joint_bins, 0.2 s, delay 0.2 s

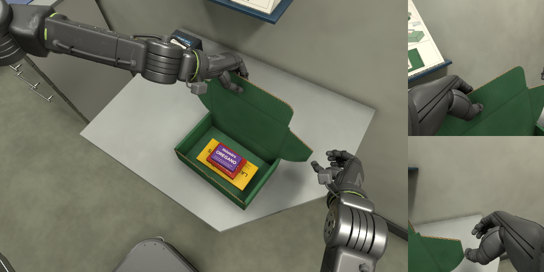R joints 28 36 -23 93 43 -50 59, 633 -214 202, 27 65 -71, 92 -39 0, 28, tips 13 19 104, 17 59 106, 3 60 105, -10 60 102, -23 62 91. L joints 92 31 -105 92 42 -35 90, 637 18 274, 18 -41 -89, -96 11 -24, 0, tips 13 -35 103, 17 -45 105, 3 -42 105, -11 -40 102, -23 -41 92. Torso joints 836. Base. Camera 329 -186 751, 30 35 -89, 65 -76 -8

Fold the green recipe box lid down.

128 128 128 128 128 128 128 89 128 128 128 128 128 128 128 128 128 128 128 128 128 128 128 106 138 144 148 69 116 151 0 128 128 128 128 128 128 128 128 128 128 128 128 128 128 128 128 128 128 128
